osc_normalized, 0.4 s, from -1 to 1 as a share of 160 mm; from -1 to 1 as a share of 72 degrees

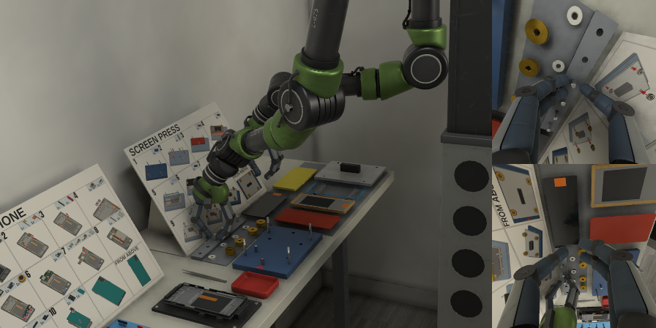R 460 -122 930, 0 0 -100, -100 -2 0, 16, tips 0 -17 145, 12 16 147, -12 16 147. L 511 59 828, 0 0 -100, 94 35 0, 16, tips 0 17 145, 12 -16 147, -12 -16 147. Base. Camera -354 1346 1599, 47 -80 -36, -87 -48 -8

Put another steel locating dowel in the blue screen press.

[0.000, 0.000, 0.000, 0.000, 0.000, 0.000, 0.75, 0.000, 0.000, 0.000, 0.000, 0.000, 0.000, 0.000, 0.000, 0.000, 0.000, 0.002, -0.003, 0.000, 0.000, 0.000, 0.93, 0.000, -0.038, 0.001, 0.000, 0.047, -0.002, 0.000, 0.042, 0.002, 0.000, 0.000, 0.000]
